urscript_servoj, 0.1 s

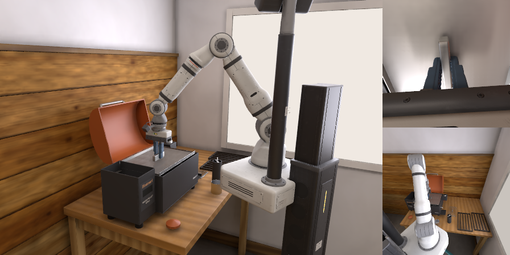R joints -45 28 112 0 39 -69, 406 346 203, 1 0 -100, 91 41 1, 14. Torso joints 503. Base. Camera -636 1012 631, 75 -62 -23, -63 -77 2
servoj([-0.7860, 0.4897, 1.9620, -0.0069, 0.6778, -1.2068])
rq_move(223)
set_torso([0.503])
set_base([0.000, 0.000, 0.0000])

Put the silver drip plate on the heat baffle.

servoj([-0.7848, 0.5144, 1.9718, -0.0074, 0.6439, -1.2071])
rq_move(255)
